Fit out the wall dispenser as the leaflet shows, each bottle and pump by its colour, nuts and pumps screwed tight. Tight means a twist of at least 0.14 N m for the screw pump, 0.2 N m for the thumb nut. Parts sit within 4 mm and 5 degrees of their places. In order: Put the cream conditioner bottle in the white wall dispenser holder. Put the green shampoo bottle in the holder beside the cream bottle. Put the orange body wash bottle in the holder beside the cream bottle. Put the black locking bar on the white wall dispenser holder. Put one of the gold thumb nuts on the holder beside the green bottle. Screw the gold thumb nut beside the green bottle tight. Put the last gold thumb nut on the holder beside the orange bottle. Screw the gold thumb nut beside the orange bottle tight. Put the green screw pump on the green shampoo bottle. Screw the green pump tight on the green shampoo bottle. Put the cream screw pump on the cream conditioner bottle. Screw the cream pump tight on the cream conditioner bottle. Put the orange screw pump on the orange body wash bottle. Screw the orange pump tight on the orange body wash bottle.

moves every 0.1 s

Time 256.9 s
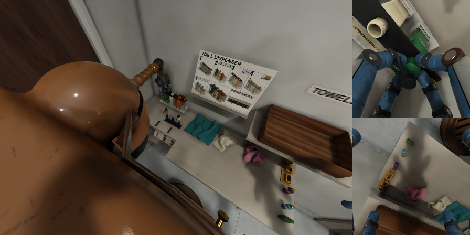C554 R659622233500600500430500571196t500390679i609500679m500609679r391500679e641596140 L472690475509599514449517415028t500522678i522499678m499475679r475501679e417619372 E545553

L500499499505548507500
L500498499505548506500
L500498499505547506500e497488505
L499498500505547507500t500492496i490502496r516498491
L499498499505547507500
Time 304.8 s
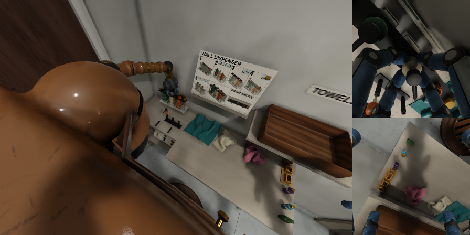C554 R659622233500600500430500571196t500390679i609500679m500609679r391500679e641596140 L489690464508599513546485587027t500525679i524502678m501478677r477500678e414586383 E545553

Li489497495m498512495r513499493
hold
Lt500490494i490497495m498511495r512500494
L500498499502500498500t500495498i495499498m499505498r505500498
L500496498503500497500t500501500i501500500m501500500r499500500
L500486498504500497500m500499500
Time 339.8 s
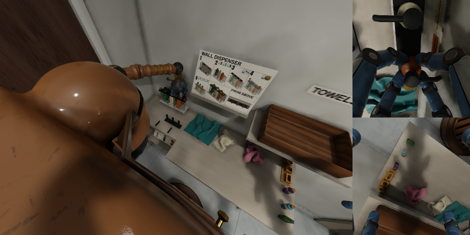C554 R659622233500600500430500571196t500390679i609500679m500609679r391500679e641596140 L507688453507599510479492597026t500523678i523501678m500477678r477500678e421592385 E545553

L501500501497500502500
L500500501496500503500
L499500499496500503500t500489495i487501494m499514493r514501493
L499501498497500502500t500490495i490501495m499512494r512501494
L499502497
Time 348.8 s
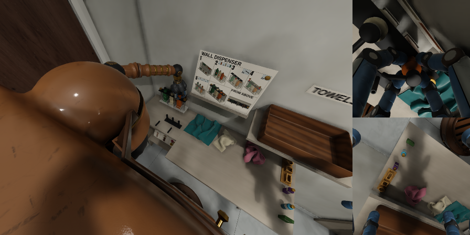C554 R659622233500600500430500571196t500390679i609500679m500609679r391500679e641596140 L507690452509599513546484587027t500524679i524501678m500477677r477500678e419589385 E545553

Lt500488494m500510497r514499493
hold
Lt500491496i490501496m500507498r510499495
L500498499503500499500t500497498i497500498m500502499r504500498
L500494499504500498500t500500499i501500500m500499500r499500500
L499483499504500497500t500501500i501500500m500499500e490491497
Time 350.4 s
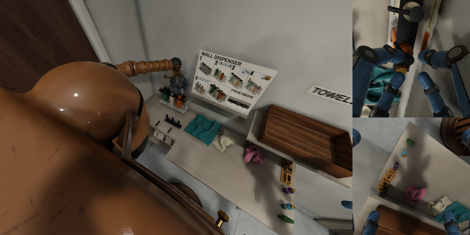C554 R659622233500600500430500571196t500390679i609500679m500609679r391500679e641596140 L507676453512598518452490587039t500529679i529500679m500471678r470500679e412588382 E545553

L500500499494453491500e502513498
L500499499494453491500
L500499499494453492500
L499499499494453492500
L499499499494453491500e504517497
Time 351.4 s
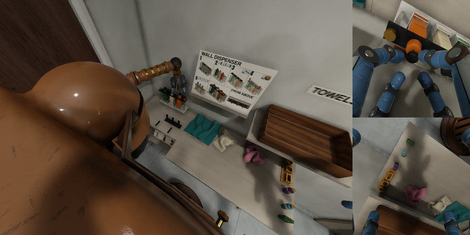C554 R659622233500600500430500571196t500390679i609500679m500609679r391500679e641596140 L507676453512598518429521432039t500529679i529500679m500471678r470500679e414606377 E545553

L500500499496465493500e505513497
L499502498497477495500
L499507499499489498500
L500515499
L500524499
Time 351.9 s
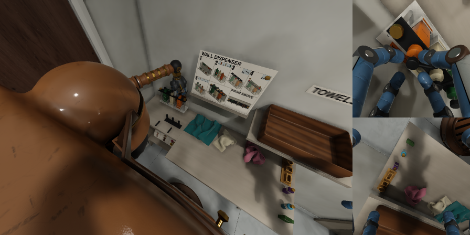C554 R659622233500600500430500571196t500390679i609500679m500609679r391500679e641596140 L507681453512598518454522414039t500529679i529500679m500471678r470500679e416613375 E545553

L499527499
L499522499
L499514499e503503500
L499505499e503499502
hold
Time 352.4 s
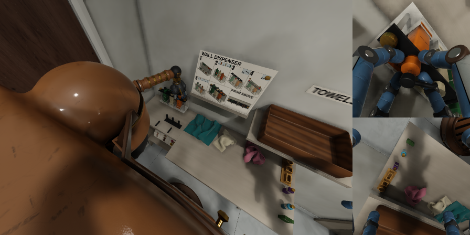C554 R659622233500600500430500571196t500390679i609500679m500609679r391500679e641596140 L507690452512598518453522414039t500529679i529500679m500471678r470500679e417617374 E545553

hold
hold
L500499500498498501500t500494500i496500500m500503501r505500500
L500500500497496501500i495500500m500504501
L500500500497495501500t500494500i495500500m500505500r506500500
L499500499497496501500i495500500m500506500r506500500
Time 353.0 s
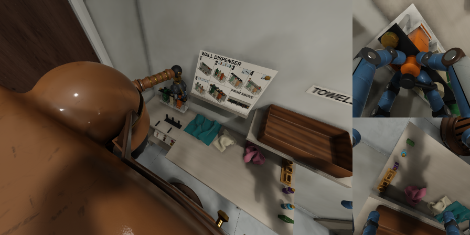C554 R659623233500600500430500571196t500390679i609500679m500609679r391500679e641596140 L507690453510598515458518411031t500524680i525500679m501473680r475500679e419617375 E545553

L499499499499507502500t500498499i499500500m499503499r502500499
L499500500501521504500t500494497i494500497m499508496r507500496
L499500500503535505500t500490495i488500494m500513493r512499493e500485508
L500499499504545506500t500488494i486500492m501516492r515499492
L499499499505549507500
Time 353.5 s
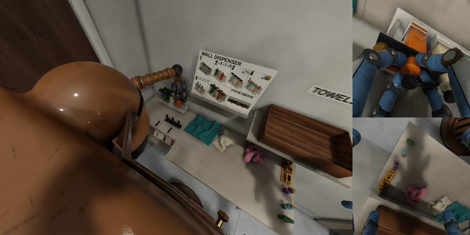C554 R659622233500600500430500571196t500390679i609500679m500609679r391500679e641596140 L507690453509599513420515442028t500523679i523500678m499475679r476501679e419611378 E545553

L499499499505549507500i488501494r515499492e500482508
L499498499504548506500
L499498499504547506500r516498492e501483507
L499499500505547506500
L499498500505547506500
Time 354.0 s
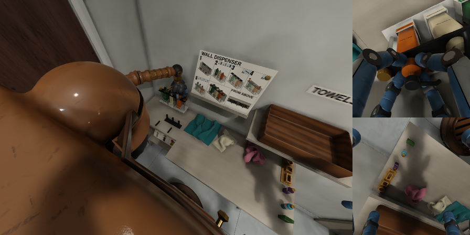C554 R659622233500600500430500571196t500390679i609500679m500609679r391500679e641596140 L507690453509599513405505530027t500523679i522499677m499476678r476501679e418602381 E545553

L499498499505547507500i490502495m503514493e503484507
L499499500505547507500
L499499500505546506500
L500499499505546506500i490502496m503512495r517497491e503487505
L500498499506547506500
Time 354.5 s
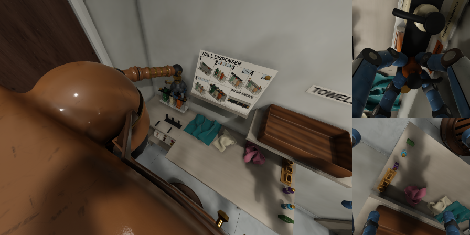C554 R659622233500600500430500571196t500390679i609500679m500609679r391500679e641595140 L507690453509599513465491593026t500523680i522501677m499477677r476502679e418594384 E545553

L500498499505547506500
L499498500505546506500e503487504
L499499500505540505500
L499499499504530504500i488501494m502510496r515497491
L499499499503517502500
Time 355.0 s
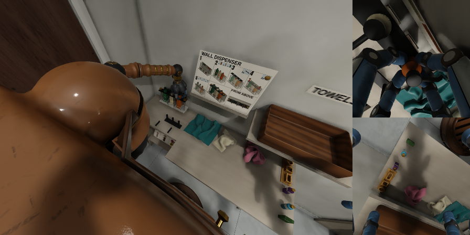C554 R659622233500600500430500571196t500390679i609500679m500609679r391500679e641596140 L506690452508599512541485590026t500524680i524502678m501477677r477501678e419588386 E545553

L500499500502506500500
Li489501495m500508498r513498494
Lt500487493i487501494m500509497r514498493
Lt500489494i489500495m500508497r512499494
L500498499502500499500t500496498i495500498m500504499r505500498
L499495499504500498500t500501500i501500500m500500499r500500499
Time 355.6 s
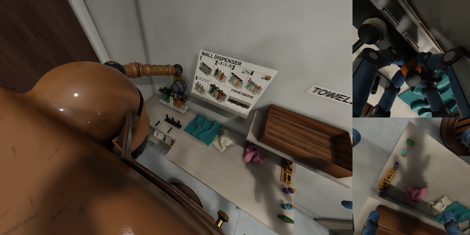C554 R659622233500600500430500571196t500390679i609500679m500609679r391500679e641596140 L507690452509599513546484587027t500524680i524502679m501477677r477501678e419588385 E545553

L499485499504500497500t500501500m500499500r499500500
L499474498503500497500t500501499i502500499m500499499r499500499e490485498
L499469498502500499500t500502499i502500499m500499499r498500499e494482500
L499471498t500506499i505499500m499495500r495500500e498487501
L500481499499492498500t500504500i503499501m499495502e500494501
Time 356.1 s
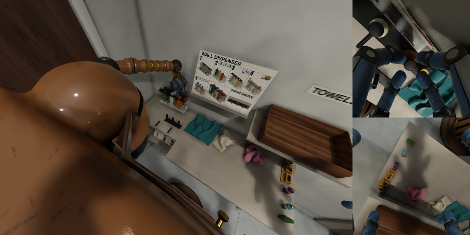C554 R659622233500600500430500571196t500390679i609500679m500609679r391500679e641596140 L507678453511598518546479586034t500528679i527502678m501474677r474501678e414582384 E545553

L500493500498480496500i502499501r497499501e502501501
L499499500496469494500e502508500
L499500499495460493500
L499499499495455492500i500499500
L500500498495455491500e502513499
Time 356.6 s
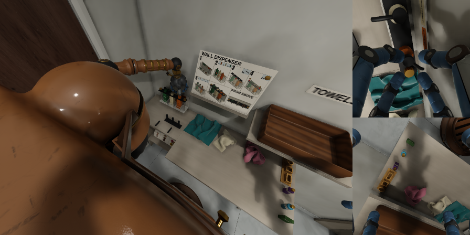C554 R659622233500600500430500571196t500390679i609500679m500609679r391500679e641596140 L507676453512598518484484597040t500530679i530500679m500471679r471500679e413586383 E545553

L500499499495454491500
L500499499494453492500
L499499499494453492500e503514498
L499500499494453491500
L499499499494453491500e502515497
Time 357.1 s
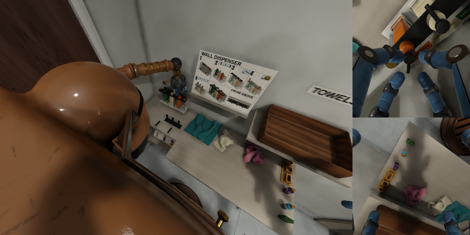C554 R659623233500600500430500571196t500390679i609500679m500609679r391500679e641596140 L507676453512598518412502548040t500530679i530500679m500471679r471500679e413593381 E545553

L499500498494452492500
L500499499495452492500
L500500499495453491500e505517497
L500499499495453491500
L500499499494453491500
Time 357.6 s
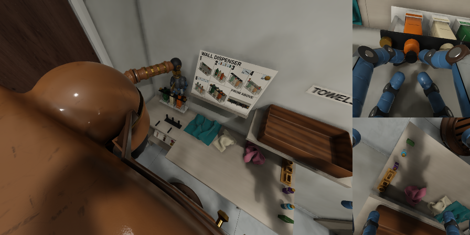C554 R659623233500600500430500571196t500390679i609500679m500609679r391500679e641596140 L507676453512598518411519459040t500530679i530500679m500471679r471500679e413603378 E545553

L500500499494454492500e507517497
L499499499496461493500
L499499499497471495500
L500505499498484497500
L500512500
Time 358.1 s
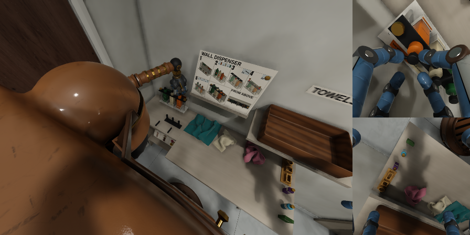C554 R659622233500600500430500571196t500390679i609500679m500609679r391500679e641596140 L507677453512598518455521413040t500530679i530500679m500471679r471500679e416611376 E545553

L500521499e504507499
L499526498e504509498
L499523499e505510498
L499517499
L500508499
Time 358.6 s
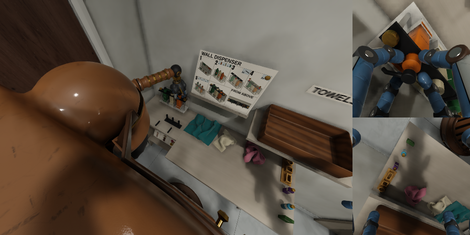C554 R659622233500600500430500571196t500390679i609500679m500609679r391500679e641595140 L507689453512598518455521413040t500530679i530500679m500471679r471500679e417616374 E545553

hold
hold
L499499499499497501500t500497499i498500500m500502500r502500500
L499500499497495501500t500494499i495500500m500505500r504500500
L500500499497495501500i495500500r505500500
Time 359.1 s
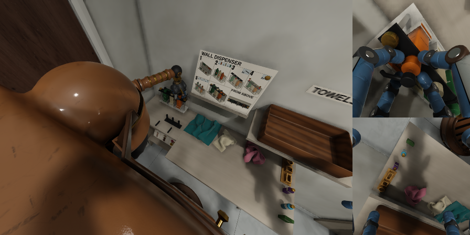C554 R659622233500600500430500571196t500390679i609500679m500609679r391500679e641595140 L507690453510598516459519411035t500527679i528500679m500472679r472500679e418616375 E545553

L499500499497497501500t500496500i495500500m500505500r505500500
L499499499499508502500t500501500i494500500m499500500r505500500
L499499499501522503500t500498499i496500498m499504498r503500498
L499500499503535505500t500494497i491500495m500510495r508500495e500485507
L499500499504545506500t500491495i486501491m501515492r514499492
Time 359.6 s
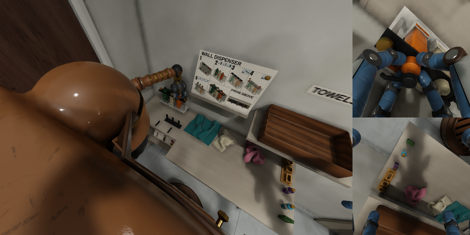C554 R659622233500600500430500571196t500390679i609500679m500609679r391500679e641596140 L506690452509599513434516427029t500524678i524499679m499475679r475501679e419612377 E545553

L499499500505548507500t500491496m501515493e499481508
L499499500505547507500t500492496i487501493r514498493
L499498499504547506500i488501494
L499498499504547506500e501483507
L499499499505547507500i489502495m502513494r515497492
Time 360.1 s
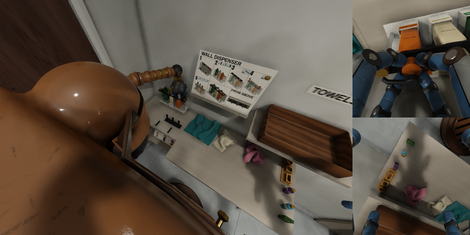C554 R659622233500600500430500571196t500390679i609500679m500609679r391500679e641596140 L506690452509599513401508509027t500524678i522499677m498476678r475502679e418603381 E545553

L499498500505547507500
L499498500505547506500e502485506
L499499500505547506500
L499499499505547507500
L500499499505547507500e505487506
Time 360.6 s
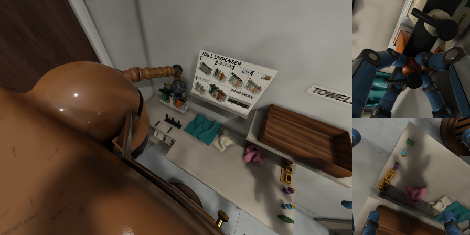C554 R659622233500600500430500571196t500390679i609500679m500609679r391500679e641596140 L506690452509599513446494584027t500524678i522499677m498478677r475502679e418595383 E545553

L500498500505547506500
L500498500505547506500t500490495i490502496m503510496r515495492e504487505
L499498499505547506500
L499498499505540505500
L499499499504531504500e502494502
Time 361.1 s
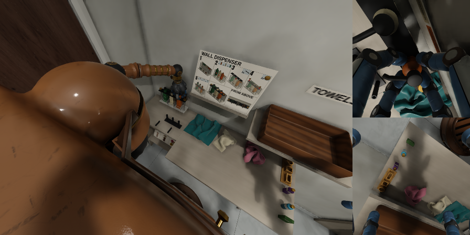C554 R659622233500600500430500571196t500390679i609500679m500609679r391500679e641596140 L506690452508599513530485594027t500525679i523500678m500478677r476501678e419589385 E545553

L499499500503519502500m500510496r514497493
L500499500502507500500
hold
hold
L500498499502500498500m499508497r512499494
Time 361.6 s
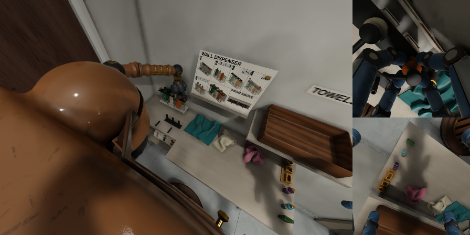C554 R659622233500600500430500571196t500390679i609500679m500609679r391500679e641596140 L506690452509599513546484587027t500525679i524501678m501478677r476501678e419588386 E545553

L499494499504500498500t500495498i495500498m499504499r505499498
L499483499504500498500t500501500i501500500m500500501r500499500
L499472498503500498500m500499500r499500500e492485499
L499467498t500503500i502500500m500499499e494482500
L499473498500498499500t500504500i505500500m500495500r495500500e496485500
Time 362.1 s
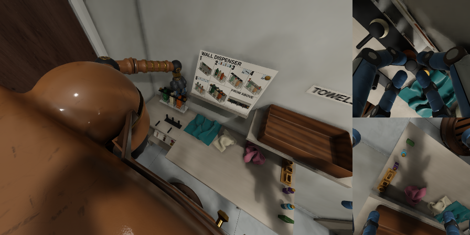C554 R659622233500600500430500571196t500390679i609500679m500609679r391500679e641596140 L506679452511598518545479587031t500527679i525501679m500476677r475501678e414582384 E545553

L500485499499489497500t500504500i505500500m500495501
L500495500497479496500m500495501r496499500
L500500499496467494500
L500500499495458492500e501510499
L499499499495455492500
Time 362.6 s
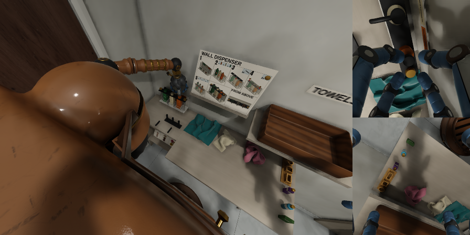C554 R659622233500600500430500571196t500390679i609500679m500609679r391500679e641595140 L506676453512598518488483598039t500530679i529501679m500471678r471500678e413583383 E545553

L499499498495455492500
L499500498494454491500
L500499499494453491500e502514498
L500499499494453492500
L500499499495453492500
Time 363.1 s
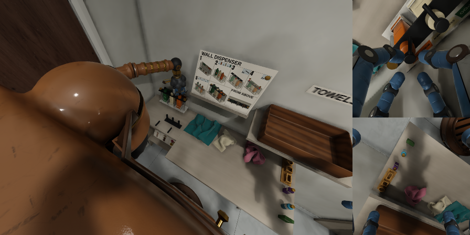C554 R659622233500600500430500571196t500390679i609500679m500609679r391500679e641595140 L507676452512598518415501552040t500530679i529501679m500471678r471500678e413591382 E545553

L499500499495453491500e502515497
L499499499494453491500
L499499499494452491500
L500500499494452492500e505517497
L500499499495453492500
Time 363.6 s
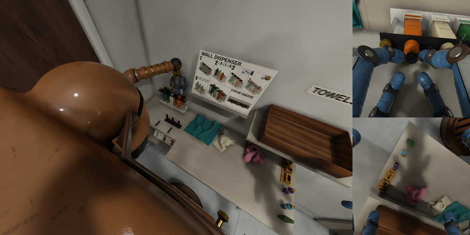C554 R659622233500600500430500571196t500390679i609500679m500609679r391500679e641596140 L506676452511598518409517463040t500530679i529501679m500471678r471500678e413601379 E545553

L500499499495453491500e505517497
L500500499495455491500
L500499499496463493500
L499501499497474496500
L499506499498487498500
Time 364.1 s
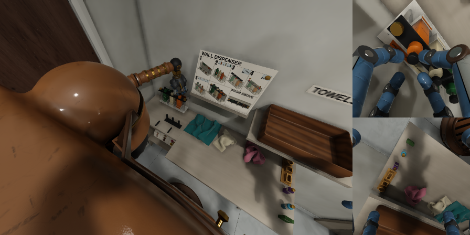C554 R659622233500600500430500571196t500390679i609500679m500609679r391500679e641595140 L506677452512598518455521413040t500530679i529501679m500471678r471500678e415609376 E545553

L500513499e505505500
L500521499e505507499
L499525499501500500500e505511497
L499522499e504511497
L499514499e504507499
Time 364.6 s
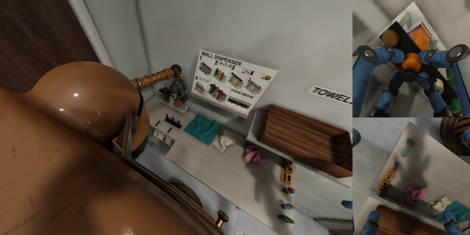C554 R659622233500600500430500571196t500390679i609500679m500609679r391500679e641595140 L506688453511598518456521413040t500530679i529501679m500471678r471500678e416614375 E545553

L499506499
hold
hold
L500499498
L500500499498498500500t500495500i496499500m500505500r505500500
L500501499497495500500m500509500r509500500
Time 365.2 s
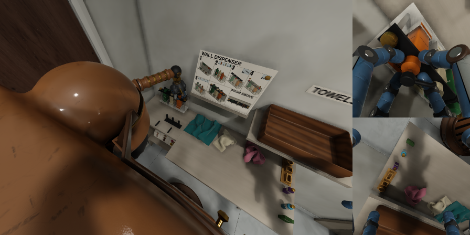C554 R659622233500600500430500571196t500390679i609500679m500609679r391500679e641595140 L506689453511598517457520412038t500529679i529500679m500471678r471500678e417615375 E545553

L501501499497495501500t500495500i496500500m500504500r504500500
L500500500497497501500t500495500i495500500m500505500r505500500
L500500500499508502500t500499499i499500499m499502499r502500499
L500500499501522504500t500496497i494500496m499508496r508501496
L499500498503535505500t500493495i489501494m500514493r513500493e500485507
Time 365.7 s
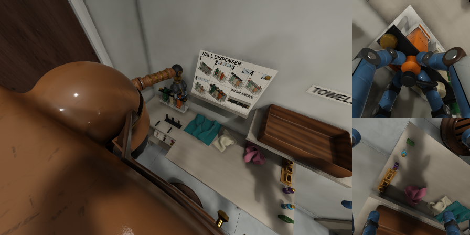C554 R659622233500600500430500571196t500390679i609500679m500609679r391500679e641595140 L507690452509599513447516417029t500525679i525499678m500476679r476500679e419613377 E545553

L499500499504545506500t500490495i486501493m501516492r515499492
L499499499505548506500i487501494m501515493e500482508
L499499499505547506500i488501495
L499499499504547507500
L499499499504547507500i489501495r515498492e503483508
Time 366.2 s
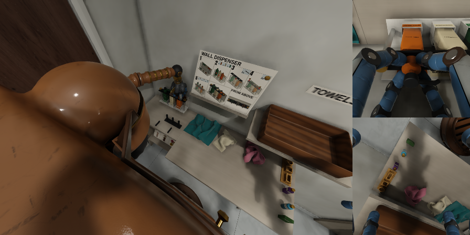C554 R659623233500600500430500571196t500390679i609500679m500609679r391500679e641596140 L507690452509599513401511490027t500524678i523500677m499477678r476501679e418605380 E545553

L499499500505547506500
L499499500505547506500
L499499500505547507500i490501496m503513494r516496492e504484507
L499499499505548507500
L499498500506548506500
